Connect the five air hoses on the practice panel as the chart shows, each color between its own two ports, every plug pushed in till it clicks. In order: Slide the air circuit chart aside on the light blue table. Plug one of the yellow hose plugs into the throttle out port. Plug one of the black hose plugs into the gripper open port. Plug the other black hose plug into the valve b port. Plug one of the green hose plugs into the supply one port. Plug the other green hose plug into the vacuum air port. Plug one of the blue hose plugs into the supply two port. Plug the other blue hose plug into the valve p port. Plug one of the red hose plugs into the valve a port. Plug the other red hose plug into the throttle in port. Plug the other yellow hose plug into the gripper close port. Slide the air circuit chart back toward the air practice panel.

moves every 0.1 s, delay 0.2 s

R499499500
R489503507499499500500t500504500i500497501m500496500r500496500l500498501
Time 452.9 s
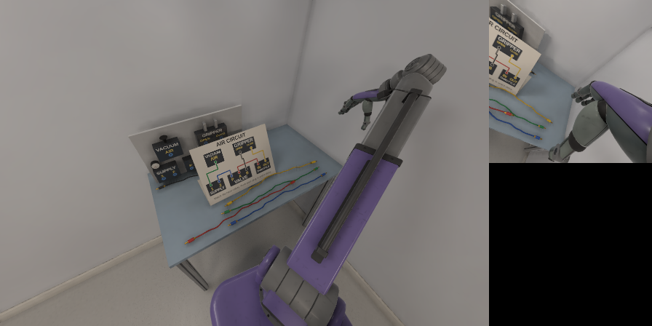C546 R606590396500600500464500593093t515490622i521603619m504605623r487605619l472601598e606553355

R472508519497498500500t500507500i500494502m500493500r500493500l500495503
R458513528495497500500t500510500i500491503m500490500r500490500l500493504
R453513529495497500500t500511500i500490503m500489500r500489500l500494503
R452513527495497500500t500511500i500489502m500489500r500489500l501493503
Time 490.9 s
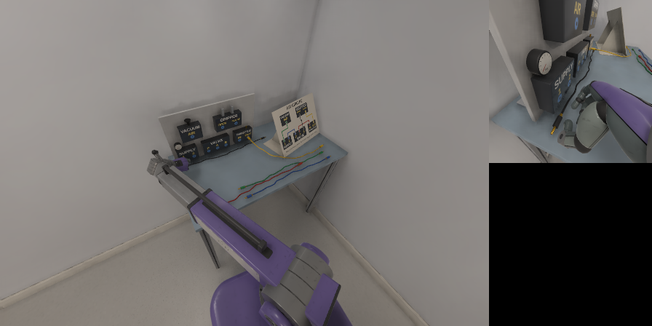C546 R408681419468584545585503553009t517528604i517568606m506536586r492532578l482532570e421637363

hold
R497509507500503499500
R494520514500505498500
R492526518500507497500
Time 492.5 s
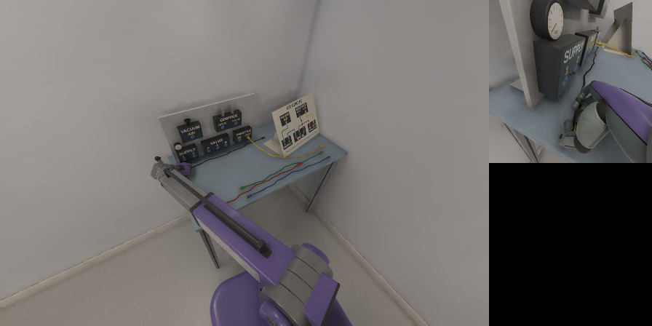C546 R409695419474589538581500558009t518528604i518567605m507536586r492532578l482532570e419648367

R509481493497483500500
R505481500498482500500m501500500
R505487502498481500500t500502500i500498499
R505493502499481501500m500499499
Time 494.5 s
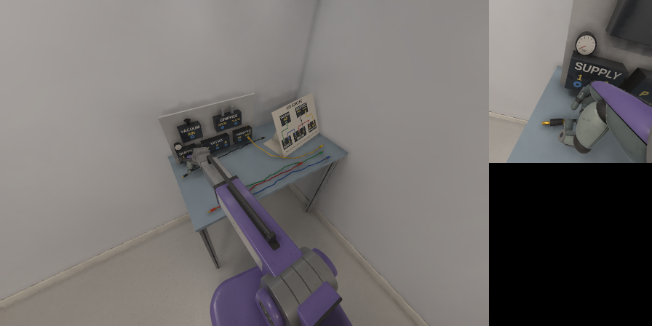C546 R419686414465591479461506592006t518530604i518565605m506537587r492531578l482532570e464637379

R504496502500481500500
R504497502499481500500
R504497502499483500500
R503498501499489500500
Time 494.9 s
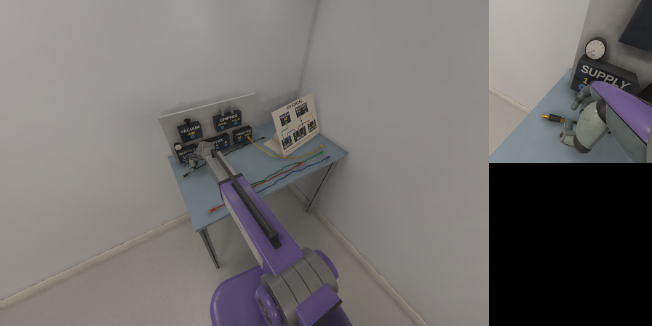C546 R420685415471591471441507580006t518530604i518565605m506537587r492531578l482532570e466636386

R502498500500495500500
R502499499500498500500
hold
R501499500
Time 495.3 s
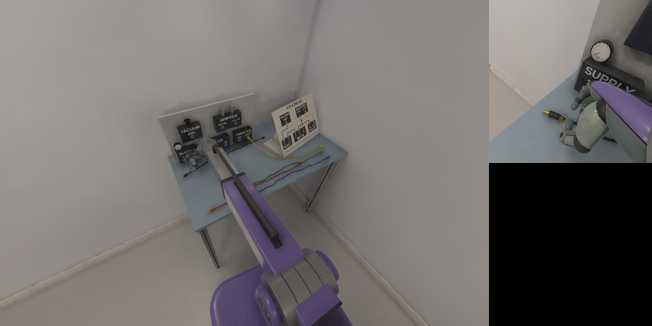C546 R421684415476591467430507571006t518530604i518565605m506537587r492531578l482532570e467635392

hold
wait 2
R493510494500499500500
R485520489499497500500
R484524488499497500500
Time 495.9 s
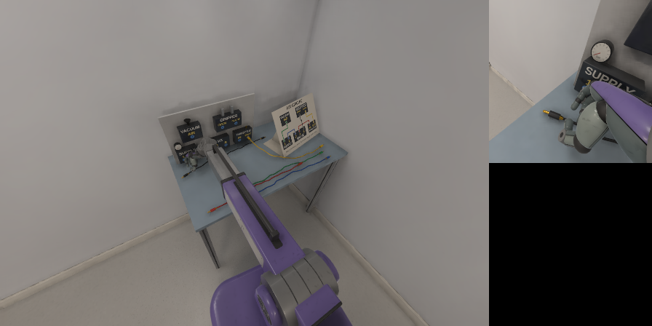C546 R421685415476591467430507571006t518530604i518565605m506537587r492531578l482532570e466637392

R489521491500498500500
R494516494
R498511497
R500506498
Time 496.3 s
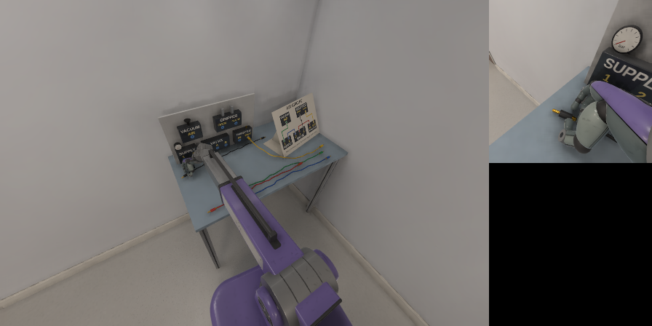C546 R416693411477591465428508569006t518530604i518565605m506537587r492531578l482532570e462643390

hold
Rt500503501i500498502
Rt500505500i500497501
hold
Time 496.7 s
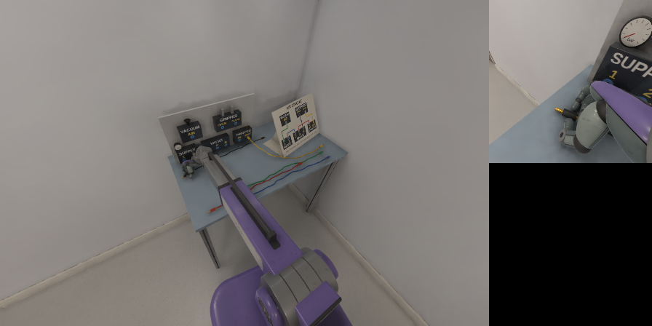C546 R415696411477591466428507569005t518530604i518564603m506537587r492531578l482532570e461645390

Rt500504500i500497501
Rt499500500i500501502
Rt500504498i501496499m500499498r500500498l501500499
Rt501510495i502491496m500498496r500499496l501500497
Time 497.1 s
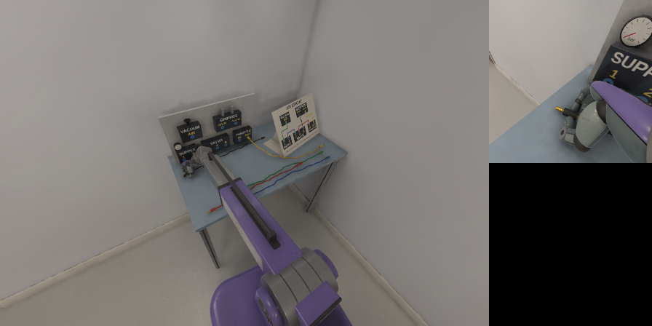C546 R415696411477591466428508569000t518534604i519560603m506537587r492531578l482532570e461645390

Rt501514493i502487493m500498496l502499496
Rt501514493m500498496r500499496l502499496
Rt501514493i501488493m500498496r500499496l502500496
Rm500498496r500499496l501499496
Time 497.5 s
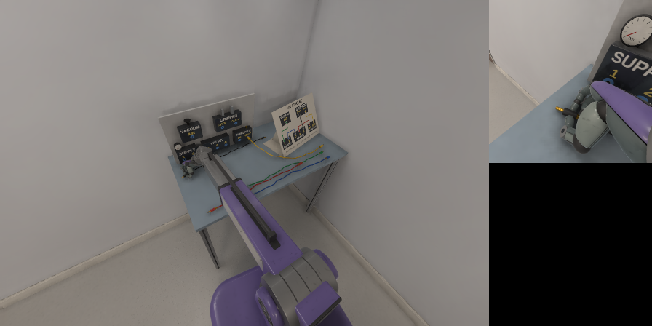C546 R415696411477591466428508569000t518535603i520558602m506535584r492531576l482531568e461645390

Rm500499496r500499496l501499496
Rm500499496r500499496l501499496
R500501499m500499496r500499496
R500495499m500499496r500499496l501500498
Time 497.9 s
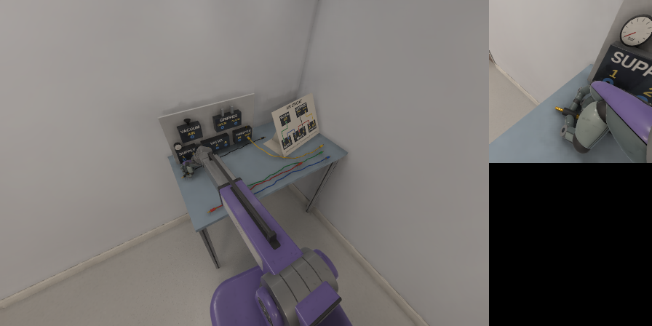C546 R415696411477591465428508569000t518536604i521558603m506533579r492530572l483530563e461645390

R498488496m500499496r500499496l500501498
R493479485t501511493i501489494m500500496r500499496
R489474473500501500500t501507495i500493496r500500496l500501499
R485471465500503500500t500505496i500494497m500500497l500501499
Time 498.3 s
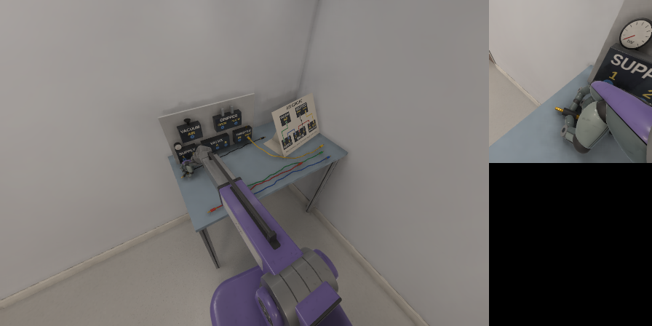C546 R414693409477591465428508569000t518536604i521558603m507532574r492528567l484530559e460642387

R484469461t500507496i501492496m500500498
R482468457500503500500t500508495i501491495r500501498
R481467455500503501500t501510494i502489494r500501498
R481466453499504501500t501511493i503488493
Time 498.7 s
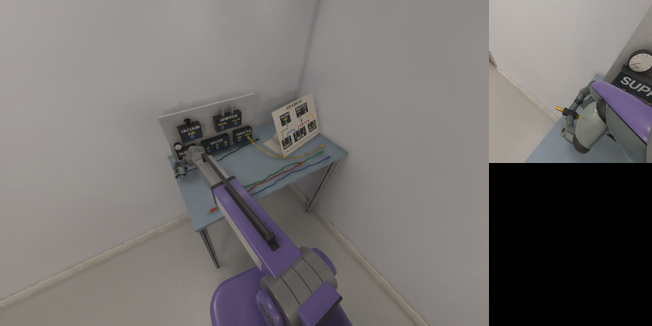C546 R409683398476591466430508571000t518536604i519559604m507532571r492528565l483531557e457634376

R481466453499504500500t501512492i503487492
R481466453500503500500t501513492i503486491
R481467454500503500500
R481466453499503501500
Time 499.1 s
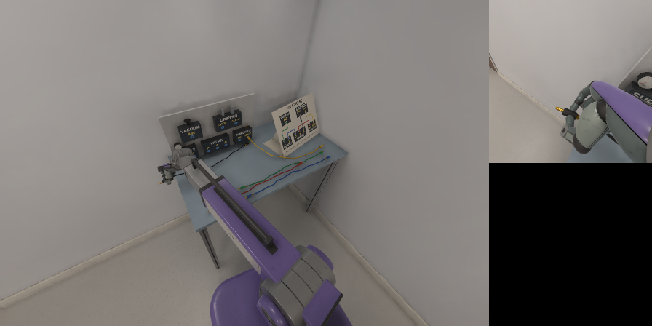C546 R400670379474591467434508574000t518536604i519559603m507532570r492529564l483531557e451623358

R482466454499503501500
R482466455500503500500
R481466454500504500500
R481466453500504500500
